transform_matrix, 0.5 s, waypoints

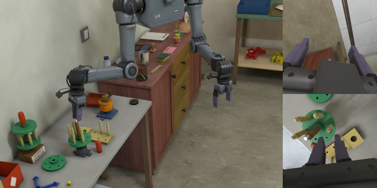R 171 -676 192, 2 -19 -98, -100 1 -2, 24. L 459 60 98, 0 0 -100, 0 -100 0, 94. Base. Camera 1514 -1218 1092, -71 50 -49, 60 79 -7
right matrix: -0.014 -1.000 0.019 0.171 -0.982 0.010 -0.188 -0.676 0.187 -0.022 -0.982 0.192; gripper: 0.024
left matrix: 1.000 0.000 0.000 0.459 0.000 -1.000 0.000 0.060 0.000 0.000 -1.000 0.098; gripper: 0.094
base: 0.000 0.000 0.000

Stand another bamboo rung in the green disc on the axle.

right matrix: -0.004 -1.000 0.003 0.197 -0.984 0.003 -0.177 -0.528 0.177 -0.004 -0.984 0.126
